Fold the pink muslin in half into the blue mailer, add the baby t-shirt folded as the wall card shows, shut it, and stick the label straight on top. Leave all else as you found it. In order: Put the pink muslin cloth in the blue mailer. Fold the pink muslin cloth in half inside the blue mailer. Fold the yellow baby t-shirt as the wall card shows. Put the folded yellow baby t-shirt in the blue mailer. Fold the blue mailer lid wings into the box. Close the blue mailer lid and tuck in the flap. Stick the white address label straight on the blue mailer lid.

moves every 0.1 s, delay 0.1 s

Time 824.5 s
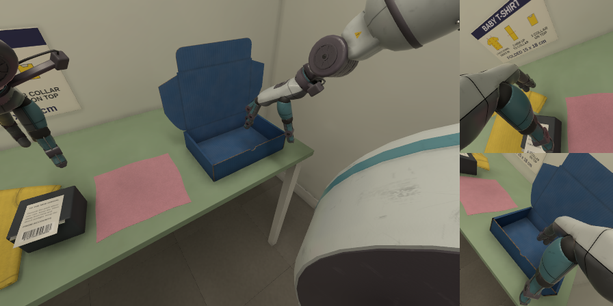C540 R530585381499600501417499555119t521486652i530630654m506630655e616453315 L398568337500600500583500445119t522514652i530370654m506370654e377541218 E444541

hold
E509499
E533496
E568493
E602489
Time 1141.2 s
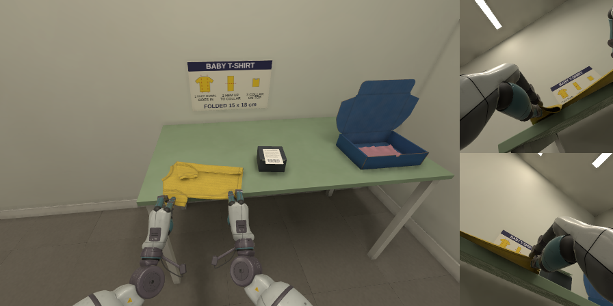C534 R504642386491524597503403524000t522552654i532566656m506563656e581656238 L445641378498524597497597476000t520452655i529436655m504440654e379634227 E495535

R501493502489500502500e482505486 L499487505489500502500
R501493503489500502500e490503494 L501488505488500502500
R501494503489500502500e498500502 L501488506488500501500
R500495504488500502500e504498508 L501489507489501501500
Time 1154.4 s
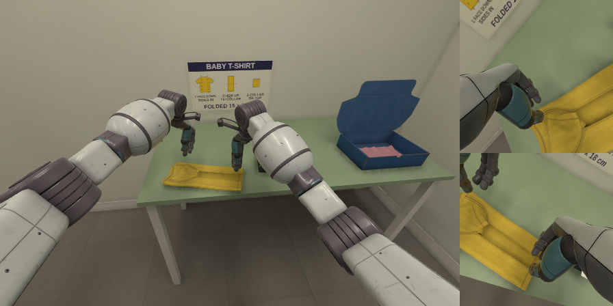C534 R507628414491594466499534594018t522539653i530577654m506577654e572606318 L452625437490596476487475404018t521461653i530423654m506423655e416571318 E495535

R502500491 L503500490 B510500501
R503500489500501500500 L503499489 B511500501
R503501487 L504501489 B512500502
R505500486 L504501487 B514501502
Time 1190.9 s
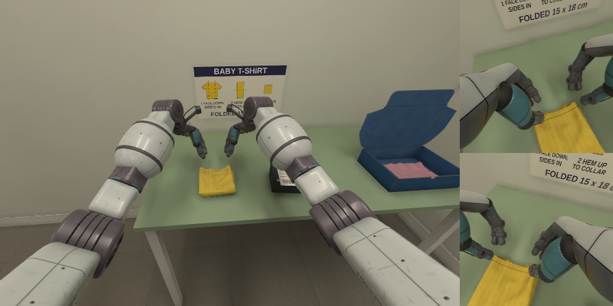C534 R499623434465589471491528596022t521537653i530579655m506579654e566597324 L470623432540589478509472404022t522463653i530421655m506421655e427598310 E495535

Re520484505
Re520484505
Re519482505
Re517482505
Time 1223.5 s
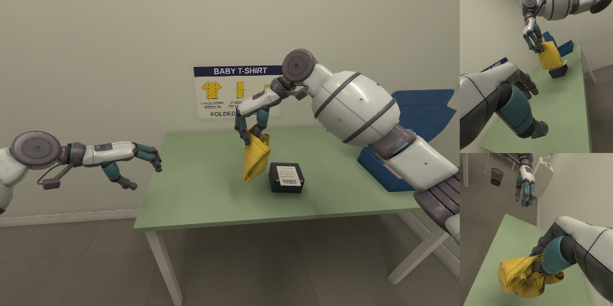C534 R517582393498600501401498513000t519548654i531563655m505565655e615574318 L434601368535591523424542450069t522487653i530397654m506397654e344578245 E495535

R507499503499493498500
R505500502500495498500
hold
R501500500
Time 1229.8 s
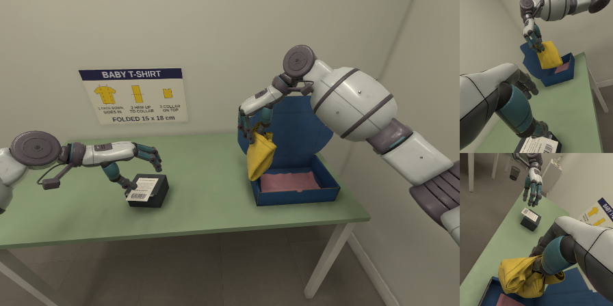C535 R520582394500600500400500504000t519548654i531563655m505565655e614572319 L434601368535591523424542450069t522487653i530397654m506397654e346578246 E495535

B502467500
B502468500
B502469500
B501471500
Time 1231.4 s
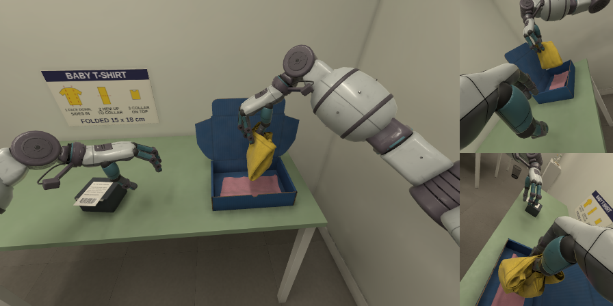C534 R520582394500600500400500504000t519548654i531563655m505565655e613572319 L434601368535591523424542450069t522487653i530397654m506397654e344578245 E495535

B501495500
B500496500
hold
hold
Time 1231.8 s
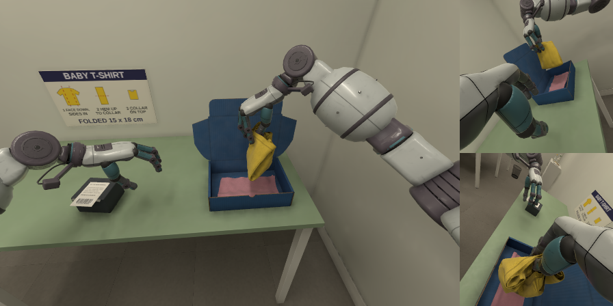C535 R520582394500600500400500504000t519548654i531563655m505565655e613572319 L434601368535591523424542450069t522487653i530397654m506397654e344578245 E495535

hold
hold
hold
hold
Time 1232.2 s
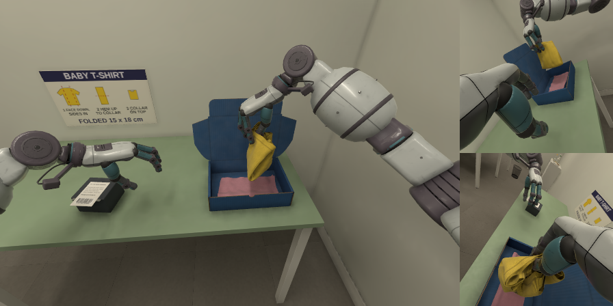C534 R520582394500600500400500504000t519548654i531563655m505565655e613572319 L434601368535591523424542450069t522487653i530397654m506397654e344578246 E495535

hold
hold
hold
hold
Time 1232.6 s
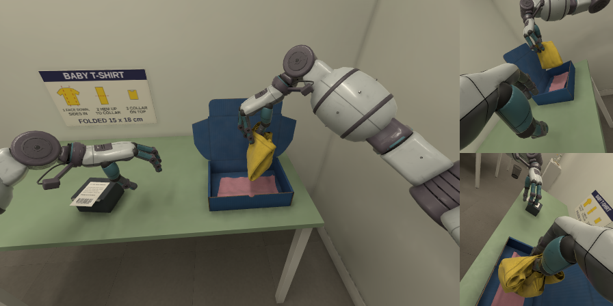C534 R520582394500600500400500504000t519548654i531563655m505565655e613572319 L434601368535591523424542450069t522487653i530397654m506397654e344578246 E495535

hold
hold
hold
hold
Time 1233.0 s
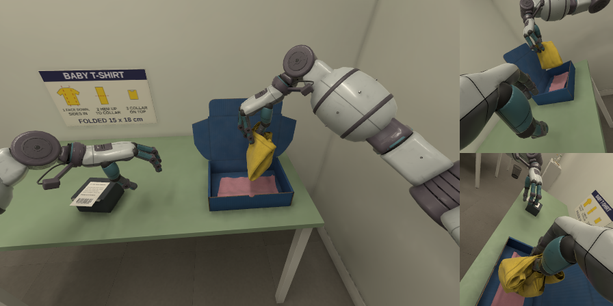C534 R520582394500600500400500504000t519548654i531563655m505565655e613572319 L434601368535591523424542450069t522487653i530397654m506397654e344578245 E495535

hold
hold
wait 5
R504501502500500499500
R508503504500500498500
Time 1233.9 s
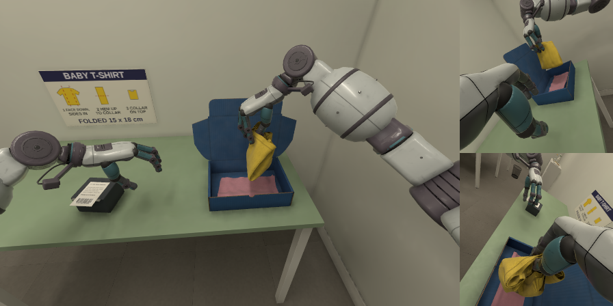C534 R520582394500600500400500504000t519548654i531563655m505565655e613572319 L434601368535591523424542450069t522487653i530397654m506397654e344578246 E495535

R512506507501500497500
R515508508501499495500
R517510509501499494500
R517512509501499494500
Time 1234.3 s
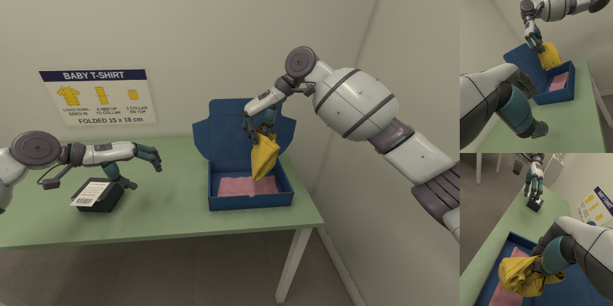C534 R526585397506600501400506504000t519548654i531563655m505565655e613571319 L434601368535591523424542450069t522487653i530397654m506397654e344578246 E495535

R515515508502499494500
R513516507502499494500
R512518506502500494500
R511520505502500494500
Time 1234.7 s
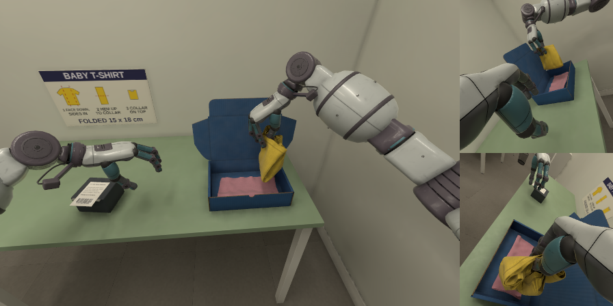C534 R532590400513599503401513503000t519548654i531563655m505565655e614571319 L434601368535591523424542450069t522487653i530397654m506397654e344578245 E495535

R509523504502499494500
R507524503502499494500
R503525502501499495500
R501524501501500496500e501504498
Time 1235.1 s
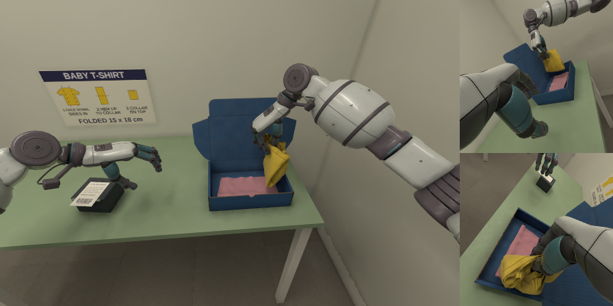C534 R536600402522597506402522503000t519548654i531563655m505565655e615573318 L434601368535591523424542450069t522487653i530397654m506397654e344578245 E495535

R500522500502500498500
R500519500502500499500
R500516500
R500512500
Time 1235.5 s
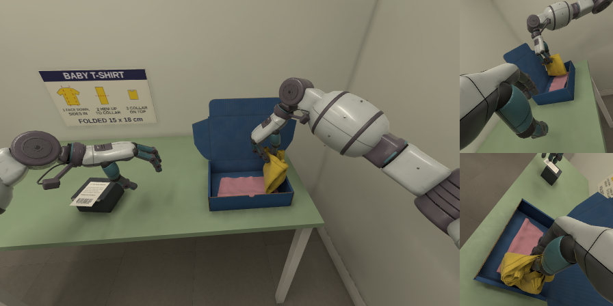C534 R536609403525597508403524503000t519548654i531563655m505565655e615575317 L434601368535591523424542450069t522487653i530397654m506397654e344578246 E495535

hold
hold
R500499500
hold
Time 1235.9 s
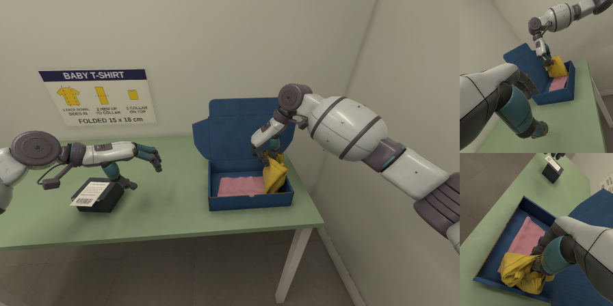C534 R536612403525597508403524503000t519548654i531563655m505565655e615577316 L434601368535591523424542450069t522487653i530397654m506397654e344578246 E495535

R500500500500500499500
hold
hold
hold
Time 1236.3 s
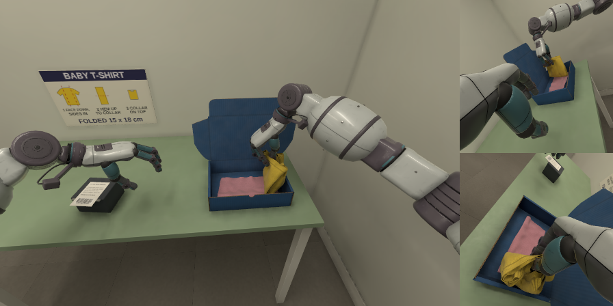C534 R536612403525596508403525503000t519548654i531563655m505565655e615577316 L434601368535591523424542450069t522487653i530397654m506397654e344578246 E495535

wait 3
R499503500
R499507500
R497510499
R495511499501500499500
R491511500
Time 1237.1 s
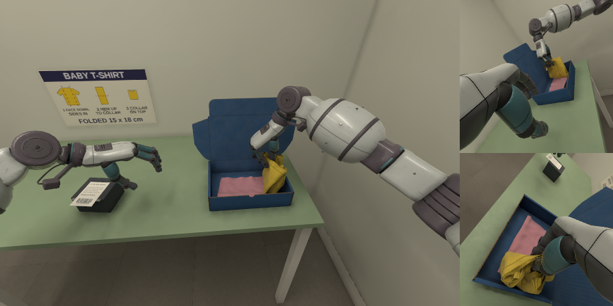C534 R536615402525596508403525503000t519548654i531563655m505565655e615578316 L434601368535591523424542450069t522487653i530397654m506397654e344578245 E495535

R487511500501501498500
R484509500
R482509500501501498500
R482509500
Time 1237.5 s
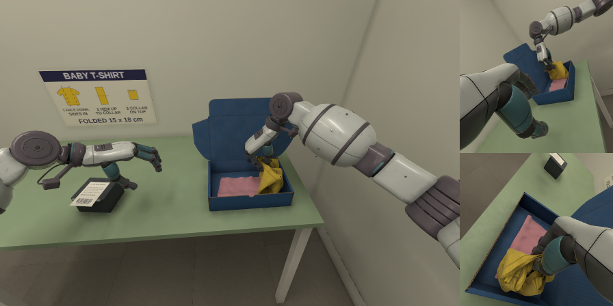C534 R530619402528596509404527505000t519548654i531563655m505565655e611580317 L434601368535591523424542450069t522487653i530397654m506397654e344578246 E495535

R483510499501501498500
R485510500
R485510500501501498500
R484510500501502499500
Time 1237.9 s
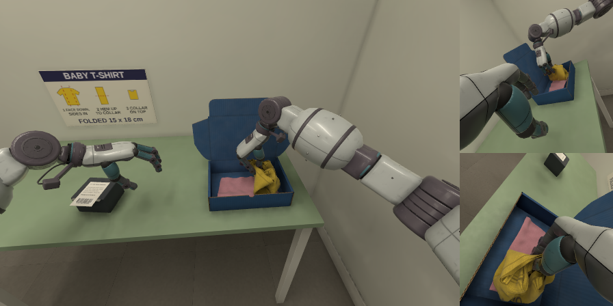C534 R524623402530595509405530506000t519548654i531563655m505565655e607581319 L434601368535591523424542450069t522487653i530397654m506397654e344578246 E495535

R484511501501502499500e491501504
R485511501501501498500
R486511501501501498500
R486512500
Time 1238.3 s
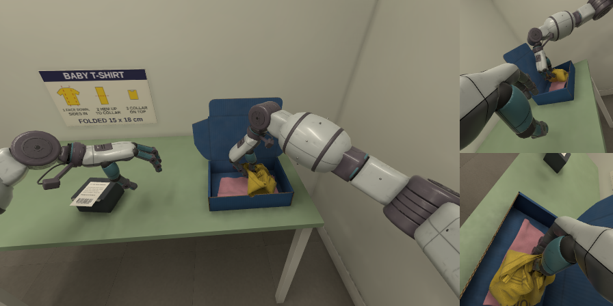C534 R517627403533594510406532509000t519548654i531563655m505565655e602583321 L434601368535591523424542450069t522487653i530397654m506397654e344578246 E495535

R486512500500501499500
R486512500501501498500
R486512501
R488512501501501499500
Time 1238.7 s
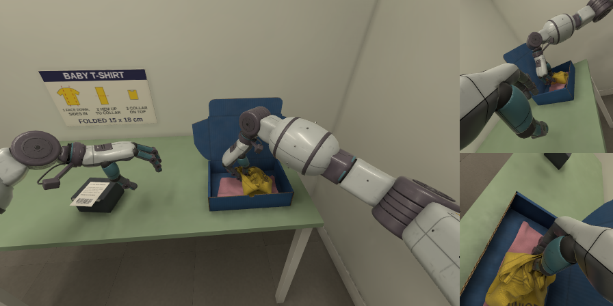C534 R511633403535593510407534511000t519548654i531563655m505565655e597585322 L434601368535591523424542450069t522487653i530397654m506397654e344578246 E495535

R489510501
R492508500500501499500
R494506500
hold
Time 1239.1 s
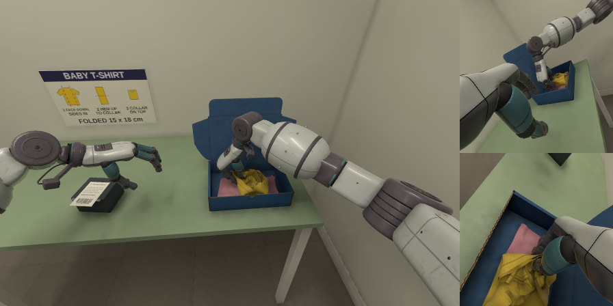C534 R508636403536593510407535512000t519548654i531563655m505565655e594586323 L434601368535591523424542450069t522487653i530397654m506397654e344578246 E495535

R499501500
hold
hold
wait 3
R498500500500501499500t505530487i498480491m502490494
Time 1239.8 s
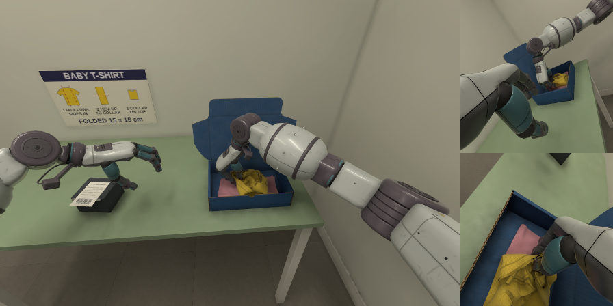C534 R507637403536593510407535512000t519548654i531563655m505565655e593586323 L434601368535591523424542450069t522487653i530397654m506397654e344578246 E495535

R497500500500503498500t504515494i499493496m501499497
R496500500500504497500t502497499i499508500m501509499
R497500500500504497500t502490500i500509499m500511500
R497500500500503497500t503488500i499514499m500510500
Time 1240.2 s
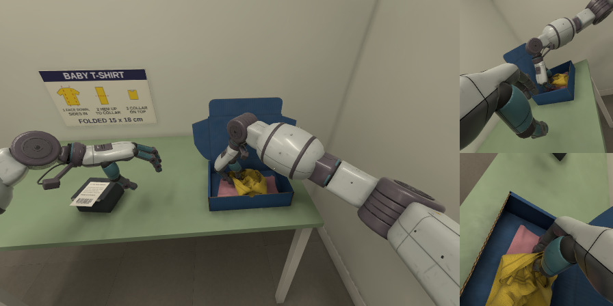C534 R506637403540591508409538516002t520547653i530568655m506571654e592586323 L434601368535591523424542450069t522487653i530397654m506397654e344578246 E495535

R497500501500503498500
Rt500497500i500505500m500502500
hold
R500500499t500502500i500501500
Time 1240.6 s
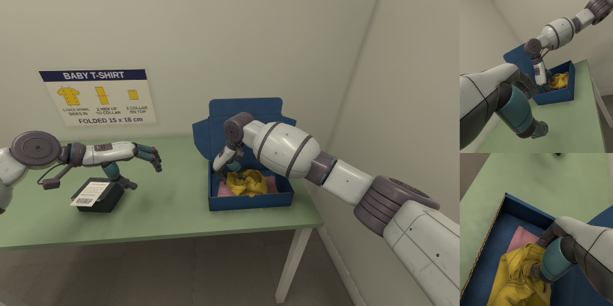C534 R505637403542591507410540519021t521537653i530579654m506579655e590585324 L434601368535591523424542450069t522487653i530397654m506397654e344578246 E495535

Rt501507499i500498500m500498499
Rt501512498i500495499m500496499
Rt501511497i500494498
Rt500507498i500496499m500497499
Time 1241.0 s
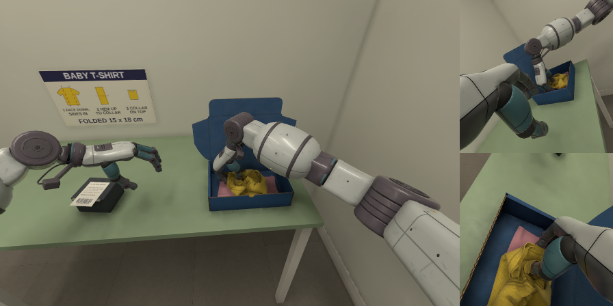C534 R505637403542591507410540519010t522546652i530575654m506576654e590586324 L434601368535591523424542450069t522487653i530397654m506397654e344578246 E495535

R500499500t500499500i500500501m500499500
R499496500499501500500t499496501i500502501
R498492500499502500500t499495502i500503501
R496489500500502500500
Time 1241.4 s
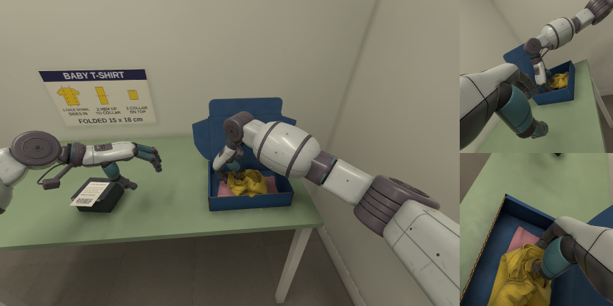C534 R505636403542591506411540520009t522546652i530575654m506574654e589585325 L434601368535591523424542450069t522487653i530397654m506397654e344578246 E495535

R495488499500502501500t500497501
R493486499500503502500
R493485499500503503500
R491485498501502504500
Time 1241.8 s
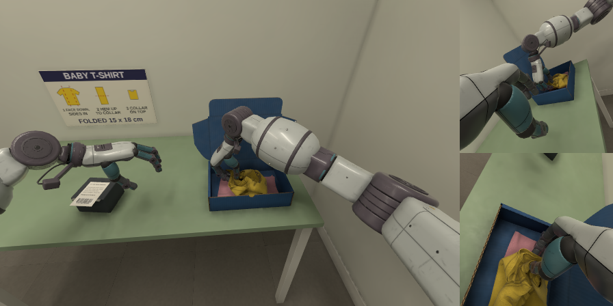C534 R502630402540592504411538524012t522543653i530576654m506574654e589584325 L434601368535591523424542450069t522487653i530397654m506397654e344578246 E495535

R492486498501501505500
R493487498501501506500t500495501i500501501m500503501
R495487499501500506500
R497492499501500504500i500501500e506498499
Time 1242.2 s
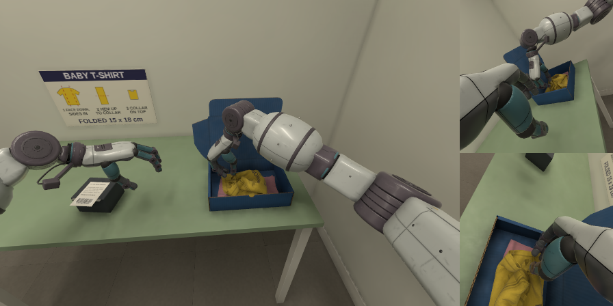C534 R499624402533594505408530525017t522540653i530577655m506576654e590584325 L434601368535591523424542450069t522487653i530397654m506397654e344578246 E495535

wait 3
R500500500
hold
hold
R501498500500502501500t500503500i500499500m500498500
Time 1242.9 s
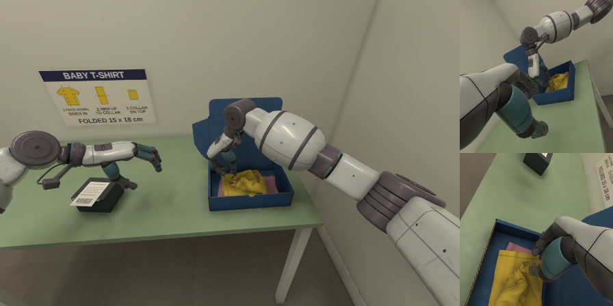C534 R498624401531595506408529525019t521539653i530578654m506577655e591583325 L434601368535591523424542450069t522487653i530397654m506397654e344578246 E495535

R502496500500504502500t500506500i500495500m500495500
R503494500500506504500t500506500m500495500
R504493499500508506500t500505500i500495500m500494500
R505492499501509507500t500501500i500499500m500499500
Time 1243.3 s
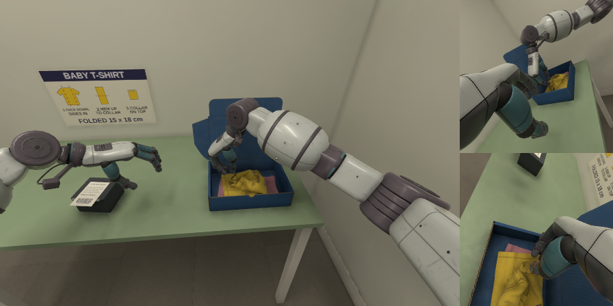C534 R499621401527596503409524533008t522545654i530573655m506572655e594584323 L434601368535591523424542450069t522487653i530397654m506397654e344578245 E495535

R506492499501510507500t500507498i500495499m500497499
R507493500500511507500t500501500i500499500m500499500
R507494501500511507500t500503499i500498499m500499499
R506496501501511506500t501507498i500496499m500497499
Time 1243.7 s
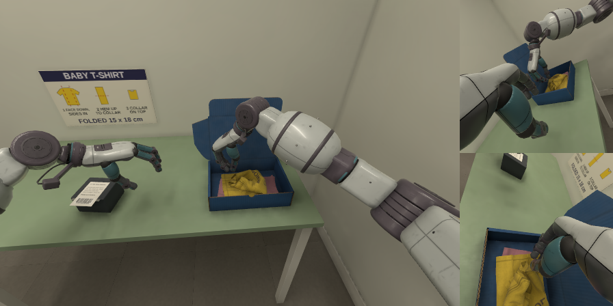C534 R501618401517599500413515547002t522548653i530570654m506570654e600586320 L434601368535591523424542450069t522487653i530397654m506397654e344578246 E495535

R507497501501512505500t500499500i500499500m500500501
R508498501501512504500i500500501m500500501
R508499501501512503500
R509499502501512503500
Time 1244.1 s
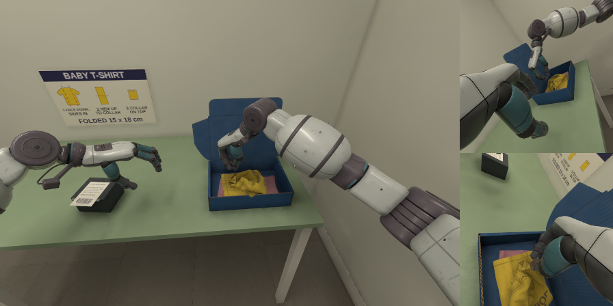C534 R504617402511599499421509561002t522547653i530569655m506569655e604589317 L434601368535591523424542450069t522487653i530397654m506397654e344578246 E495535

R509499502501513503500
R510499503501513503500
R510499503501512503500
R510499503502512503500e510501494
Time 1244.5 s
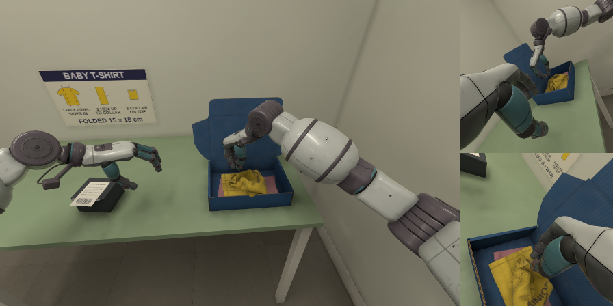C534 R507617402507600499432505573002t522547653i530569655m506569655e607590315 L434601368535591523424542450069t522487653i530397654m506397654e344578245 E495535

R509499503502513503500
R509500503501513503500
R509500503501512502500
R508501502501512502500
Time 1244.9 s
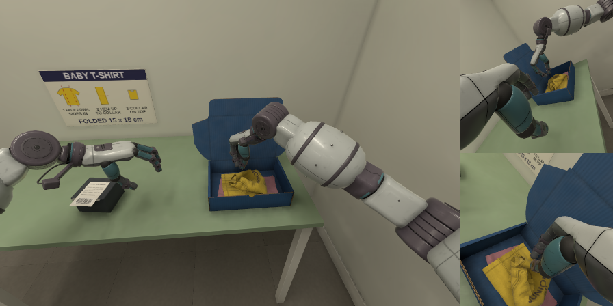C534 R512617404502600500448501586002t522547653i530569655m506569655e611592312 L434601368535591523424542450069t522487653i530397654m506397654e344578246 E495535

R507502502502513501500
R507504503502513501500
R507504503502512501500
R507506503501513501500
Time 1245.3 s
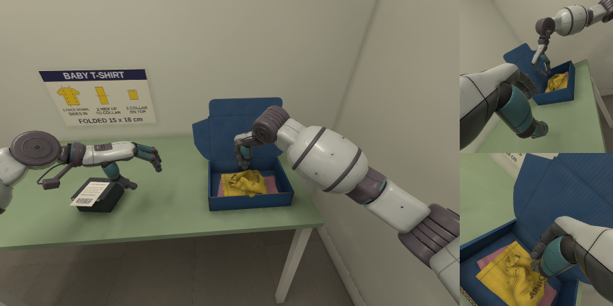C534 R514618405500600502463498593002t522547653i530569655m506569655e611594311 L434601368535591523424542450069t522487653i530397654m506397654e344578246 E495535

R507507503502513500500
R506507503502512500500
R505507503501510500500
R503505502501508500500
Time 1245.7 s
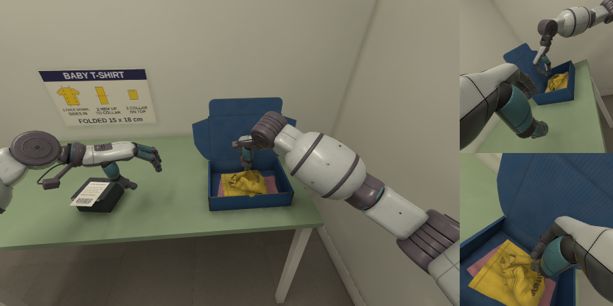C534 R517620407499600504480496598002t522547653i530569655m506569655e611597309 L434601368535591523424542450069t522487653i530397654m506397654e344578246 E495535

R503504501501506500500
hold
hold
hold
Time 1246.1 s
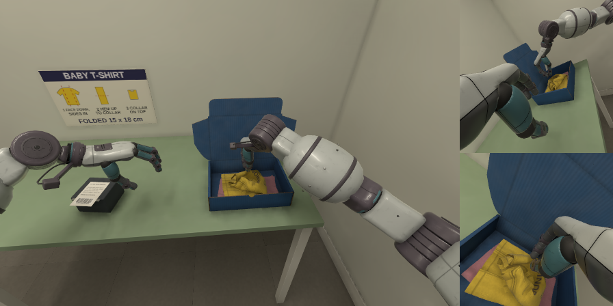C534 R518622407499600505487495599002t522547653i530569655m506569655e610598309 L434601368535591523424542450069t522487653i530397654m506397654e344578246 E495535

R500501500
R502503500500501500500
R504504500
R505504500
R505504500
